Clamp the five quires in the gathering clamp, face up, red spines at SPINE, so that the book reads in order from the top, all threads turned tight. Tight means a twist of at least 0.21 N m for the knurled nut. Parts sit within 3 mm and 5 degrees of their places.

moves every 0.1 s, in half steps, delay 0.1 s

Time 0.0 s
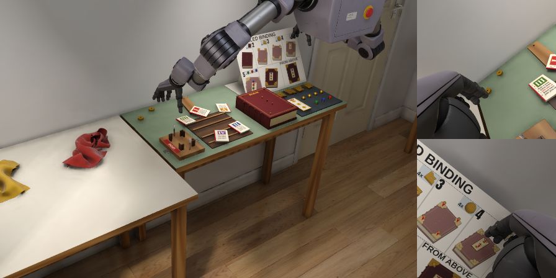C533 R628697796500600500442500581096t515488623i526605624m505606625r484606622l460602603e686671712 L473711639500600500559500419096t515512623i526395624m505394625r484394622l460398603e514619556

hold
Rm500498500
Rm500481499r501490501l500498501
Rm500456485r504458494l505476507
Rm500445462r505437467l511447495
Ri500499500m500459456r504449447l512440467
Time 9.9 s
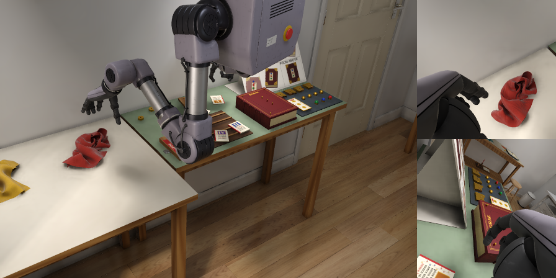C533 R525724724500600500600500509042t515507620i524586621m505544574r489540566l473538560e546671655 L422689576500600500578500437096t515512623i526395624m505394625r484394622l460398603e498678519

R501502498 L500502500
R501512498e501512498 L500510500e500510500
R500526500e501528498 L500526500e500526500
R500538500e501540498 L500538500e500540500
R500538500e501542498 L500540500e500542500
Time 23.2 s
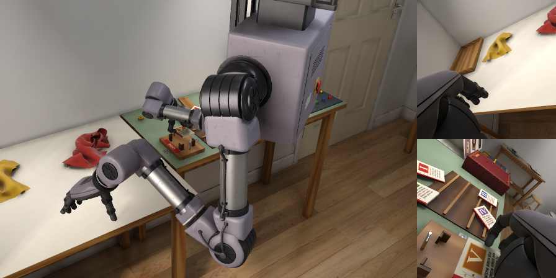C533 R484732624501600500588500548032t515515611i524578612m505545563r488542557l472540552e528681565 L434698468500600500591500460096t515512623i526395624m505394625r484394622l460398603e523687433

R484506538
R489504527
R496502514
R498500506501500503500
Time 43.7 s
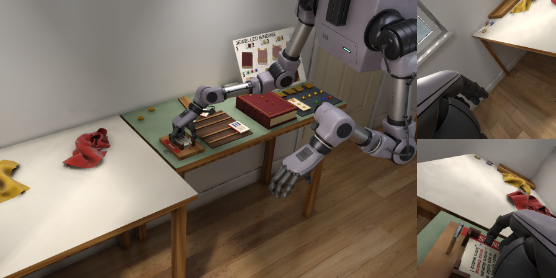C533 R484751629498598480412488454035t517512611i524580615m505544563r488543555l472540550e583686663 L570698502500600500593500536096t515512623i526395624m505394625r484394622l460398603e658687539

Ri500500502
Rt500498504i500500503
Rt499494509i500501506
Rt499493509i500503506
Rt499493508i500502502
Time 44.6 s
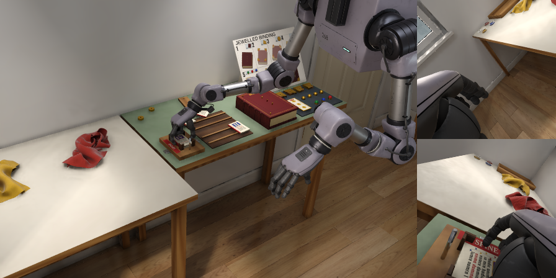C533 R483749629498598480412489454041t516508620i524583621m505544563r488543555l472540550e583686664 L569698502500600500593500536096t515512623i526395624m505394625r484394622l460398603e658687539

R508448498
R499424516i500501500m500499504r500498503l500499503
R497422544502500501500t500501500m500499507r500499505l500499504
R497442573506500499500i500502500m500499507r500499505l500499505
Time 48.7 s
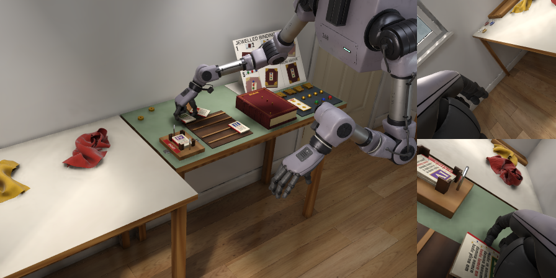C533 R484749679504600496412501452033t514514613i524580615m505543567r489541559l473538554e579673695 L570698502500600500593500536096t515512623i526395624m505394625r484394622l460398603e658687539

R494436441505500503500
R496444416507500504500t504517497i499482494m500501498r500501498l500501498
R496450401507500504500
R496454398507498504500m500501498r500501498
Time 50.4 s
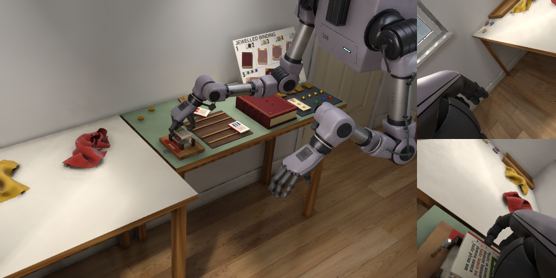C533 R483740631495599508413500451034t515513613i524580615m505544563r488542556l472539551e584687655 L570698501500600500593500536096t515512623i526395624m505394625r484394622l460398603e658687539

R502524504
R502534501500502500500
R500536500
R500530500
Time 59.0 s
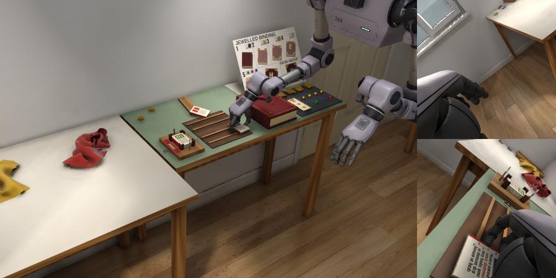C533 R545753667500600501415501447033t514513615i524580616m505544569r489540560l473537555e635684715 L622698544500600500581500558096t515512623i526395624m505394625r484394622l460398603e697687603

R492476494
R471468483500502500500m500500497r500501497l500501498
R446464469
R425464457500502500500m500500497l500501498
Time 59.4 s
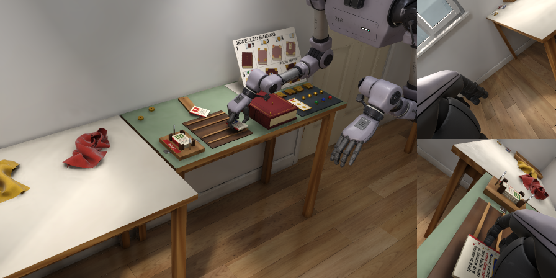C533 R539747663500600501415500447033t514513615i524580616m505544565r488541557l473538553e630686712 L622698544500600500581500558096t515512623i526395624m505394625r484394622l460398603e697687603

R416468453500502500500m500501498r500501499
R412472451
R412472448500502500500m500501499r500501499l500501499
R410472447
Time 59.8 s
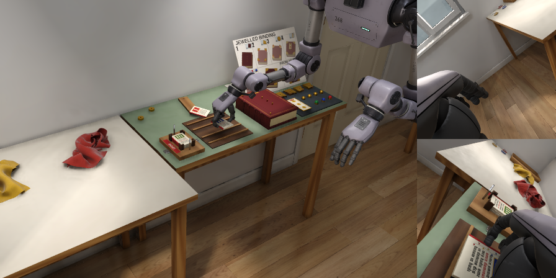C533 R523742654500600501414501448034t514513615i524580616m505545563r488542556l473539552e618688705 L622698544500600500581500559096t515512623i526395624m505394625r484394622l460398603e697687603

R412472448499504502500
R411472450
R410472447
R409472446500502500500
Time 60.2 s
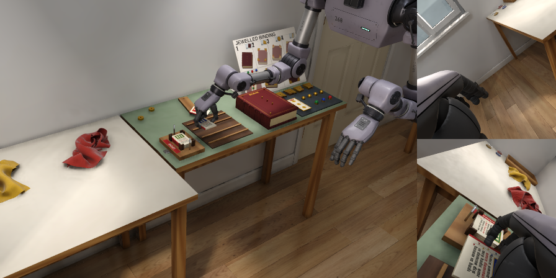C533 R505736643500600500413500450034t514513615i524580616m505545563r488542556l472539551e600688693 L622698544500600500581500559096t515512623i526395624m505394625r484394622l460398603e697687603

R412476448
R422498455502502501500
R433520460501502503500
R461534476499502502500
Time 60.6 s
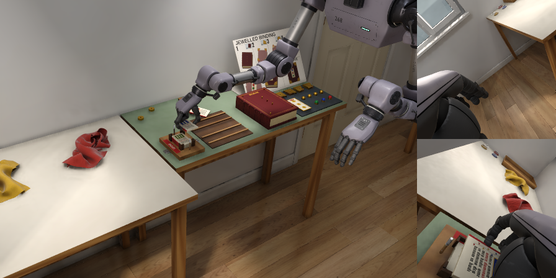C533 R485735631500600501413501451034t514513615i524580616m505545563r488542556l472539551e579679678 L622698544500600500581500559096t515512623i526395624m505394625r484394622l460398603e697687603

R487538491
R502528501
Rt504518497r500501500l500501500
hold
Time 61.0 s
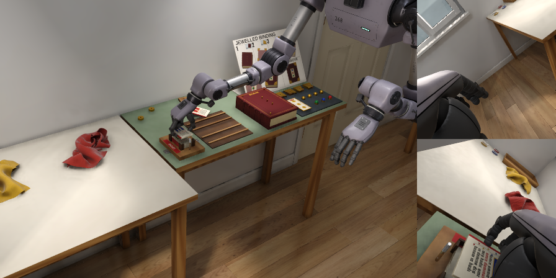C533 R483740630500600500412500452034t514513615i524580616m505545563r488542556l472540551e576678675 L622698544500600500581500558096t515512623i526395624m505394625r484394622l460398603e697687603

hold
R500512500503502502500
R501522498507504504500
R502528497506504506500
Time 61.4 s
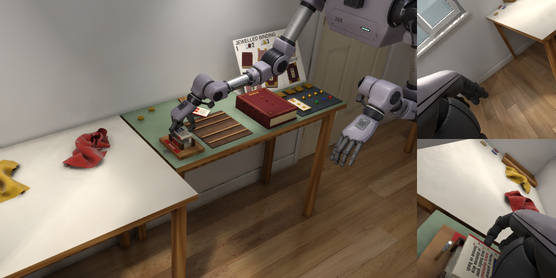C533 R483742630499600502412500453034t515513615i524580616m505545563r488543556l472540551e577677674 L622698544500600500581500558096t515512623i526395624m505394625r484394622l460398603e697687603

R502528501
R501526503502500501500
R500518500
R501510498
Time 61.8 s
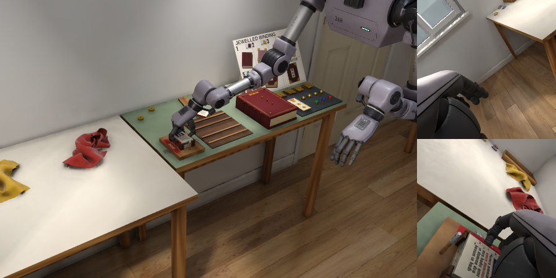C533 R483746630497600504411499453035t515512615i524578615m505545563r488543556l472540551e576677673 L622698544500600500581500558096t515512623i526395624m505394625r484394622l460398603e697687603

hold
R500502500
hold
Rt503515497i499488497
Rt501505499i500496499
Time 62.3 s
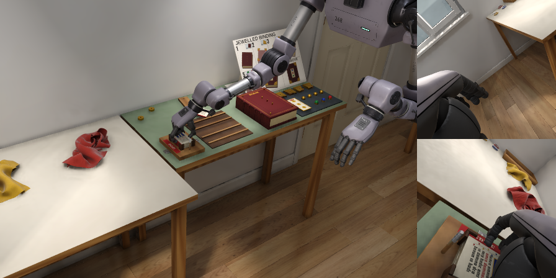C533 R483747630497600504411499453035t515512615i524578615m505545563r488543556l472540551e576677673 L622698544500600500581500558096t515512623i526395624m505394625r484394622l460398603e697687603

Rt500500501i500500501
Rt500499502i500500502
Rt500499502i500500502
Rt500500502i500500502
Rt500499504i500502505
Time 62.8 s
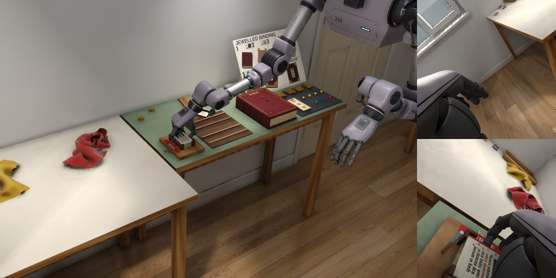C533 R483747630497600504411499453038t515510616i524581617m505545563r488543556l472540551e576677673 L622698544500600500581500558096t515512623i526395624m505394625r484394622l460398603e697687603

Rt500499504
Rt500498503
Ri500501500m500499505r500498504l500498503
R500498500i500502499m500498507r500499505l501498505
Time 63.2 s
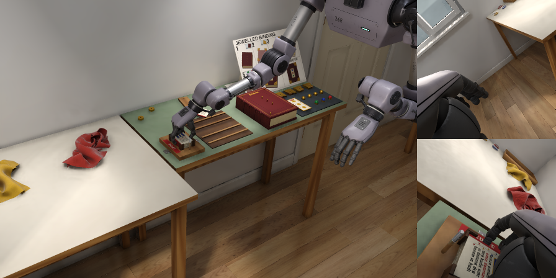C533 R483748630497600504411499454041t514508621i524583622m505545563r488543556l472540551e576677673 L622698544500600500581500558096t515512623i526395624m505394625r484394622l460398603e697687603

R500486500t500499499i500503499m500498508r500499505l501498506
R501470503m500500506r500499505l500499505
R505458518500496500500t501499499m500501504r500499505
R510454538500490500500r500499504l500500502
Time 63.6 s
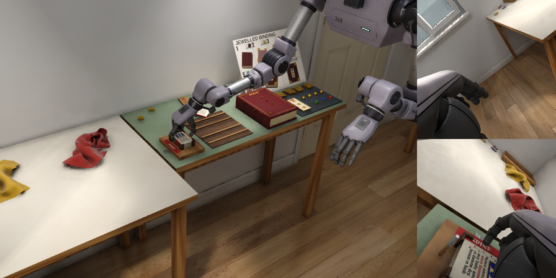C533 R484742631497600504412499453042t515507620i524586621m505543573r489541564l473538558e578678675 L622698544500600500581500558096t515512623i526395624m505394625r484394622l460398603e697687603

R514470569503484499500
R518486592504478498500m500500501r500499501
R520496603502476497500
R522500604501474498500
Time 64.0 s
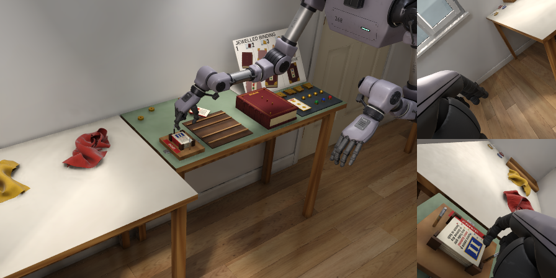C533 R487738649497600505420500440043t515507620i524586621m505544574r489540566l473538559e582683693 L622698544500600500581500558096t515512623i526395624m505394625r484394622l460398603e697687603

R519502604501474498500
R521502605501474498500
R520500607501474498500
R520502607502476497500
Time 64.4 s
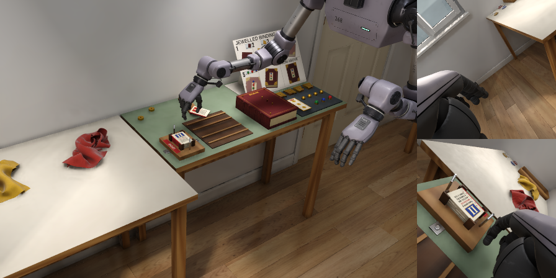C533 R491738669496600506431501428043t515507620i524586621m505544574r489540566l473538559e583682712 L622698544500600500581500558096t515512623i526395624m505394625r484394622l460398603e697687603

R520502607502476497500
R520502607502474497500
R519508602501476498500
R518514592501480498500
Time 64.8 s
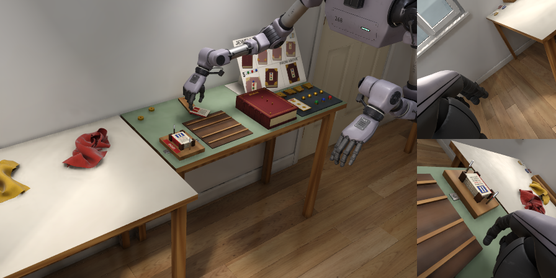C533 R496739694496600507448504415043t515507620i524586621m505544574r489540566l473538559e581669741 L622698544500600501581500558096t515512623i526395624m505394625r484394622l460398603e697687603

R513524559501486498500
R508530532
R503522507
hold
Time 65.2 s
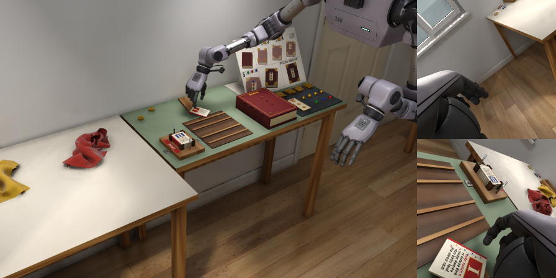C533 R498743702496600507453505412043t515507620i524586621m505544574r489540566l473538559e581666745 L622698544500600500581500559096t515512623i526395624m505394625r484394622l460398603e697687603

hold
hold
R500500500
R500500500500498500500
R503506495
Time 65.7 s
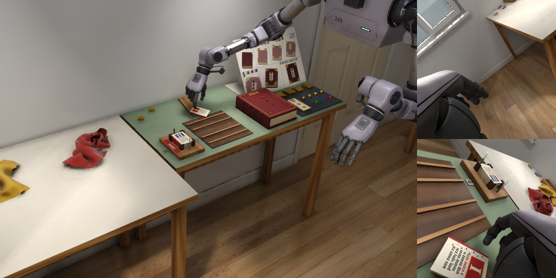C533 R498744702496600507453505412043t515507620i524586621m505544574r489540566l473538559e581666744 L622698544500600500581500558096t515512623i526395624m505394625r484394622l460398603e697687603

R511518488503498499500
R514530483504498501500
R514538483503498502500
R509536489
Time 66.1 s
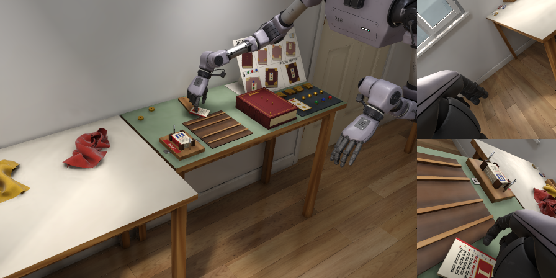C533 R500748700496600509455506411043t515507620i524586621m505544574r489540566l473538559e582669741 L622698544500600500581500559096t515512623i526395624m505394625r484394622l460398603e697687603

R504528498502500501500
R499516502
hold
hold
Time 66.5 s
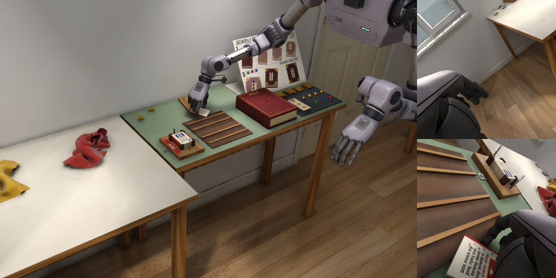C533 R500753699495599510455507411043t515507620i524585621m505544574r489540566l473538559e583672737 L622698544500600500581500558096t515512623i526395624m505394625r484394622l460398603e697687603

hold
R500504500t500504495i500497495
R500506500t500505493i500495493
R500504500t500505493i500496493
Rt500505493i500496493
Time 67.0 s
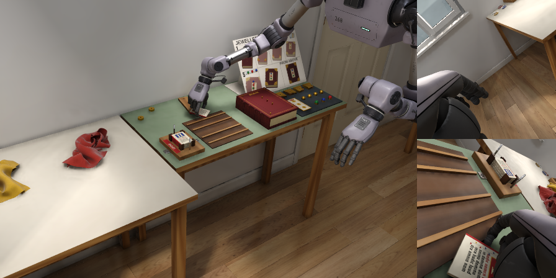C533 R500754699495599510455507411036t515511613i524581614m505544574r489540566l473538559e583673736 L622698544500600500581500558096t515512623i526395624m505394625r484394622l460398603e697687603

Rt500506501i499494500m500500499r500500499
Rt501511502i499487501m500500497r500500497l500500498
Rt501517501i498482499
Rt502518498i499482496m500500497r500500497l500500497
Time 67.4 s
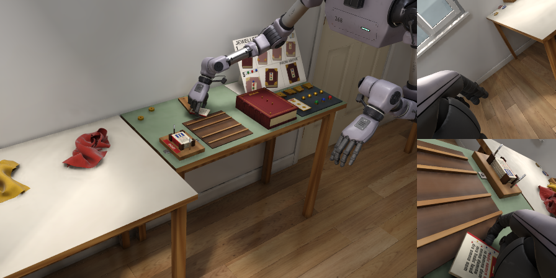C533 R500754699495599510455507411034t515513614i524580615m505544572r489540564l473538558e583673737 L622698544500600500581500558096t515512623i526395624m505394625r484394622l460398603e697687603

Rt502519496m500500497r500500497
R500498500i499482495m500500497l500500498
R501488498t503518496m500500497r500500497l500500498
R501478491500502500500i499482494m500500497r500501497l500500498
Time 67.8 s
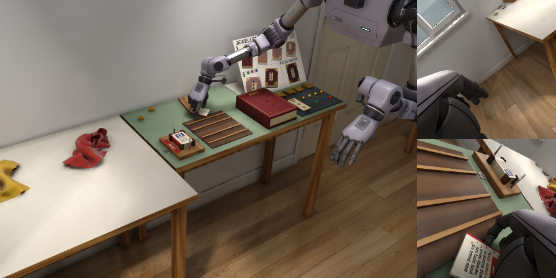C533 R500753699495599510455507411033t514514614i524580615m505544568r489540560l473538555e583672737 L622698544500600500581500558096t515512623i526395624m505394625r484394622l460398603e697687603

R503468471498508499500
R504464447497514501500m500500497r500501498l500501498
R505466424496520499500
R507470411496524499500m500501497r500501498l500501498
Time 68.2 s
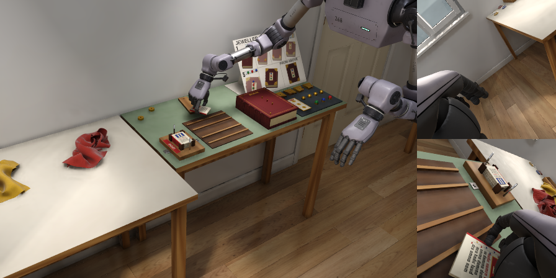C533 R501746689496600508446505416033t514513614i524579615m505544565r488541557l473539553e587675735 L622698544500600500581500558096t515512623i526395624m505394625r484394622l460398603e697687603

R507470403494526501500
R508472402494528501500
R508474402496528499500r500501499l500501499
R508472402496526499500
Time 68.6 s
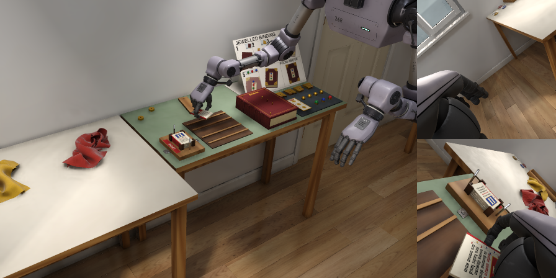C533 R503741671498600505432502426034t514513614i524579615m505545563r488542556l473539552e591681724 L622698544500600500581500559096t515512623i526395624m505394625r484394622l460398603e697687603

R507472403496526499500
R507474403496526499500
R506476408496526499500
R507478418496524499500
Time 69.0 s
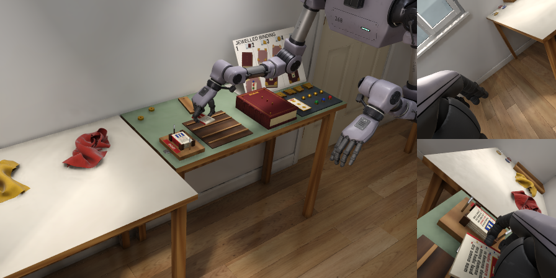C533 R505735650499600502419501441034t514513614i524579615m505545563r488543555l472540551e596687703 L622698544500600500581500559096t515512623i526395624m505394625r484394622l460398603e697687603

R506482437497518498500
R503488459498510499500
R501496481500506500500
R500500493
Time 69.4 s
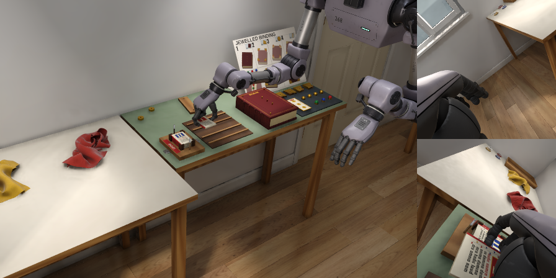C533 R506732638500600500413500451034t514513614i524579615m505545563r488543555l472540551e598687687 L622698544500600500581500558096t515512623i526395624m505394625r484394622l460398603e697687603

hold
hold
Rt504518496 B505499500
B516495500
B531490500
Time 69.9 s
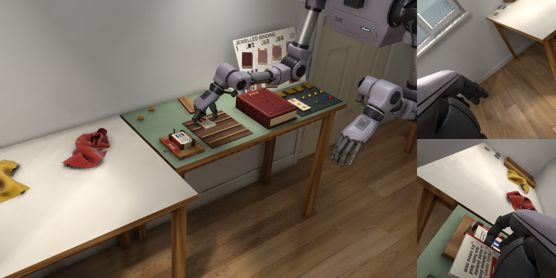C533 R506732638500600500413500451034t514513614i524579615m505545563r488543555l472540551e598687686 L622698544500600500581500558096t515512623i526395624m505394625r484394622l460398603e697687603

B542486500
B545485500
B539487500
B526492500
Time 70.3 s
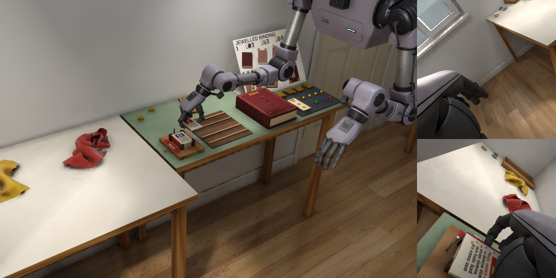C533 R487731632500600500413500451034t515513614i524579615m505545563r488543555l472540551e579687680 L603698538500600500581500558096t515512623i526395624m505394625r484394622l460398603e677687597

hold
hold
hold
hold
